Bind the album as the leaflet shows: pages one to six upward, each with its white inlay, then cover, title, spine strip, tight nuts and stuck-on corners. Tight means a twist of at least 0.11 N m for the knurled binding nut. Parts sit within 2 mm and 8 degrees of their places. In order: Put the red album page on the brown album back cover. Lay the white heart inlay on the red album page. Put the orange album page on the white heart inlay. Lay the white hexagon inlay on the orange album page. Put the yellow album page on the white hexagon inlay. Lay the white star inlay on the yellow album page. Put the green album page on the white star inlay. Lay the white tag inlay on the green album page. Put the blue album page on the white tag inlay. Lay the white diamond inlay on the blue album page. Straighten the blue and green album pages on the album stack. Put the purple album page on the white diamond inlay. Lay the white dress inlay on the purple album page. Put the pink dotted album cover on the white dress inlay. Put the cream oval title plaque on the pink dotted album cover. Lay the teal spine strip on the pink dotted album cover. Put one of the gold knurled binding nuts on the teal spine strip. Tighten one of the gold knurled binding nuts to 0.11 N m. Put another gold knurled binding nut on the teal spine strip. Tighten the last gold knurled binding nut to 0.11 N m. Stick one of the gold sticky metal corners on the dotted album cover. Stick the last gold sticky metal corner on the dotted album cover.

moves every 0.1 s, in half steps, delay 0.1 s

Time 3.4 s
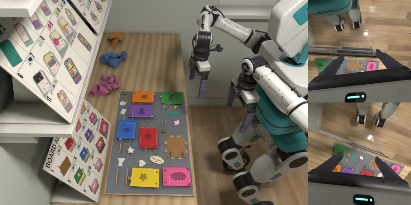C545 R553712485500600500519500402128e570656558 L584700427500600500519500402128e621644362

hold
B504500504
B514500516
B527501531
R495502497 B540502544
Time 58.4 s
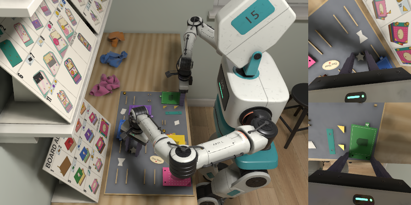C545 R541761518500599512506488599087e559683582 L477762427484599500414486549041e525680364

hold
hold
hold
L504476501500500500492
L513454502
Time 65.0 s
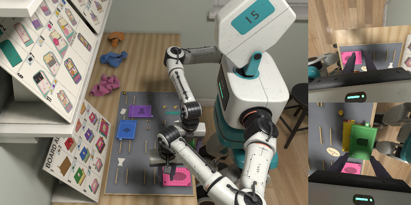C545 R538750421500600499600500498087e525675495 L514738381500600500400500493032e564675324

hold
hold
R500500500
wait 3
R482500505
R464502509
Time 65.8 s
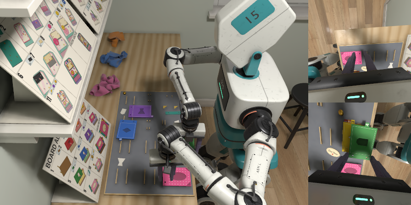C545 R538750421500600499600500498087e525675495 L514738381500600500400500493032e564675324

R459504513
R466504510
R477504506
R488504504
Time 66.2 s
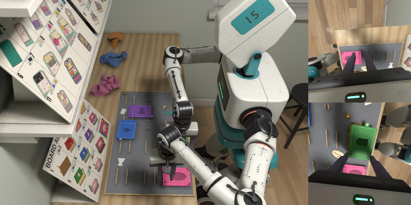C545 R530751423500600499600500498087e524677498 L514738381500600500400500493032e564675324

R494510501
R500514500
R500510500
hold
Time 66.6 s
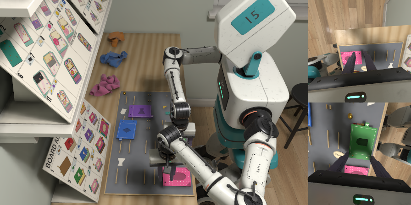C545 R529753423500600499600500498087e524678498 L514738381500600500400500493032e564675324

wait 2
R500500500
R500504500
R500508500
hold
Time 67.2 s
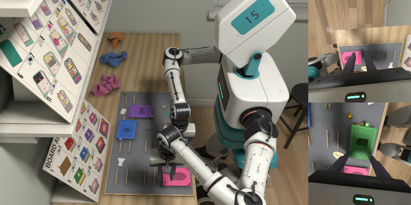C545 R529754423500600499600500498087e524678498 L514738381500600500400500493032e564675324

hold
hold
R500510500
R500518500
R500518500
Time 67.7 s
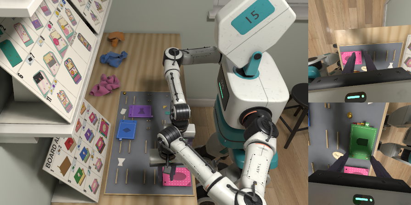C545 R529755423500600499600500498087e524679498 L514738381500600500400500493032e564675324

R500514500
R500508500
R500506500500498500510
hold
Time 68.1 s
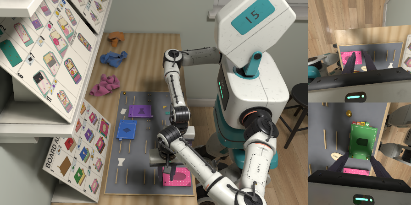C545 R529758423500600500600500498088e524680498 L514738381500600500400500493032e564675324

hold
hold
hold
hold
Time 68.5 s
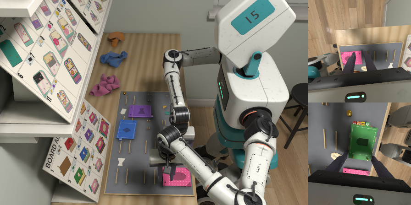C545 R529759423500600500600500499098e524681498 L514738381500600500400500493032e564675324

R500488500
R500474500
R500462500
R494458505500498500460e501470506
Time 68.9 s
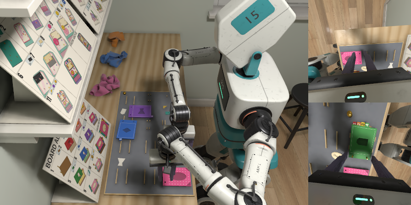C545 R529755423500600499600500499098e524678498 L514738381500600500400500493032e564675324

R471466531501484498460
R443476560501468498460
R422480582500458500500
R414482594500452500460
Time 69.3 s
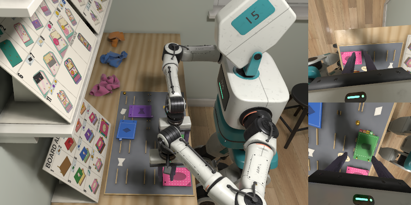C545 R520748432501600500599499516085e522675510 L514738381500600500400500493032e564675324

R410488596500448500474
R409492595500448500500
R409496598502448501500e507502563
R409502598502448501500e510500559
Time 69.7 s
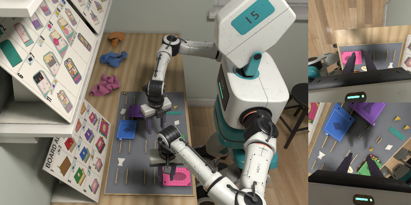C545 R500745453501600499586500552049e523676527 L514738381500600500400500493032e564675324

R409508598502448501500e510506549
R409512598502448501500e508512537
R409516595500448503500e506514529
R411520592499448502500e505514518
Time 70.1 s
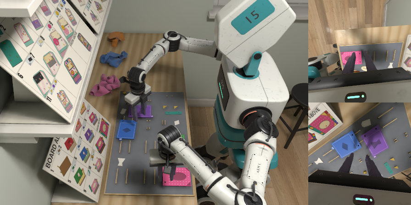C545 R480747475501600500559500581048e524679536 L514738381500600500400500493032e564675324

R424522581502456501500
R438520564500464503500
R457516543500474503500
R473510528502484501500
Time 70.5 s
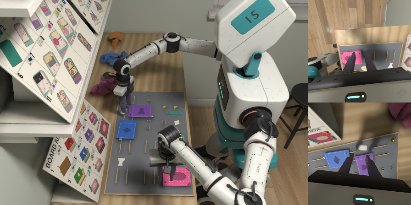C545 R465751490501600500534500594048e524681536 L514738381500600500400500493032e564675324

R485504514502492501500
R493502507500496503500
hold
hold
